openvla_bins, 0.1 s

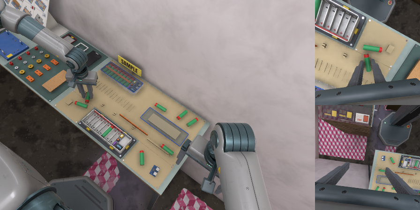R 124 208 649, -10 53 84, -80 -55 25, 128. L -351 -48 1087, -9 53 84, -100 -8 -6, 27. Base. Camera 949, 9 -53 -84

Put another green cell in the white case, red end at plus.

128 128 128 128 128 128 255 128 128 128 129 129 128 18 128 128 128
